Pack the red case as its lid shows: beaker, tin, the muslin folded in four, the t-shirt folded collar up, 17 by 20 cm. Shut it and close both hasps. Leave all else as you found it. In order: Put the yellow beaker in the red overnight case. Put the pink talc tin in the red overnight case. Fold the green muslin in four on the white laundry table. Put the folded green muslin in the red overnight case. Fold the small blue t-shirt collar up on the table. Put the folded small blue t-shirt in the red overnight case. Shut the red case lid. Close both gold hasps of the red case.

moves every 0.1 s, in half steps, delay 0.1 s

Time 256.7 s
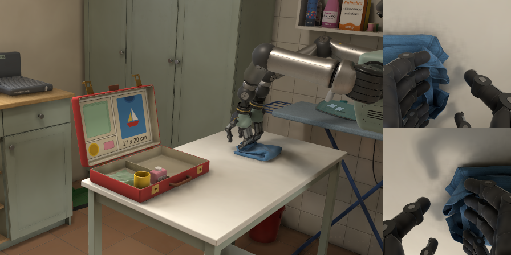C517 R572656743483599504581516443044t500468645i523530647m500530647r477530647e651548749 L559656726492599515419485557045t500532645i523470647m500469646r477470647e571550648

R469498523503500505500e484528487 L472500521
R472498521503500505500e484530487 L470500521504498503500
R474500522504500503500 L472498521503500505500
R476488520503500505500 L474488518503500505500
R483478517503500505500 L479478512
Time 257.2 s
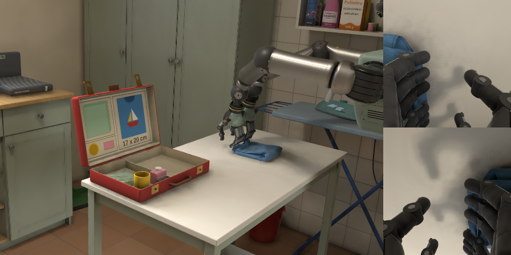C517 R564656749481598506580519443044t500468645i523530647m500530647r477530647e647553746 L551656732489598517419481556045t500532645i523470647m500469646r477470647e573553652

R491466515 L487468506502500502500
R501464506 L494462499
R508462501 L500460492500500500500
R513462498498500498500 L504462489498500498500
R517468497 L509470485
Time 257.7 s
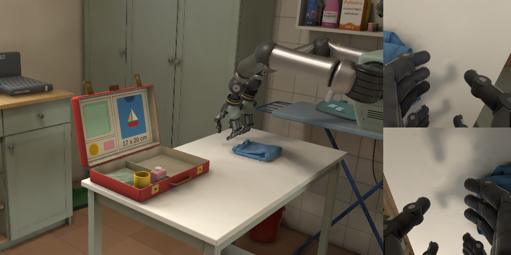C517 R563647752480598506580520443044t500468645i523530647m500530647r477530647e649547747 L549647732489598517419481556045t500532645i523470647m500469646r477470647e573547651

R515474495498500498500 L509474485498500498500
R515482495 L508482487
R511486496498500498500 L508488491498500498500
L505492495
R503498496
